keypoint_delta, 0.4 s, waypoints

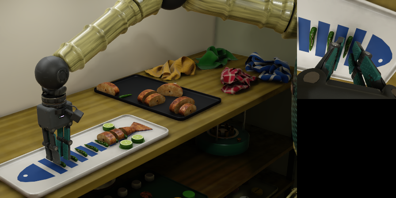R -245 617 1184, 0 100 0, -68 0 -73, 22. Base. Camera 656, 0 36 93, 100 0 0

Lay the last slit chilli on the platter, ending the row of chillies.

R518474561505499496497500505
